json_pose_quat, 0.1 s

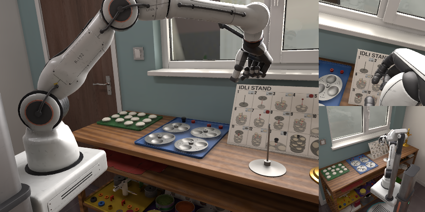R 568 -512 1137, 15 34 -93, 91 -41 0, 18, tips 24 39 155, 25 94 156, 9 61 106, -14 57 94, -30 56 85. Base. Camera -459 -584 1312, 89 37 -25, 37 -93 -6
{"arm": {"position": [0.568, -0.512, 1.137], "rotation": [0.105, -0.823, -0.535, -0.159], "gripper": 0.018, "thumb": [0.024, 0.039, 0.155], "index": [0.025, 0.094, 0.156], "middle": [0.009, 0.061, 0.106], "ring": [-0.014, 0.057, 0.094], "little": [-0.030, 0.056, 0.085]}, "base": [0.000, 0.000, 0.000]}

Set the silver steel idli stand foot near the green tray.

{"arm": {"position": [0.568, -0.513, 1.136], "rotation": [0.106, -0.823, -0.535, -0.161], "middle": [0.009, 0.062, 0.106], "little": [-0.029, 0.056, 0.085]}, "base": [-0.004, -0.031, -0.100]}
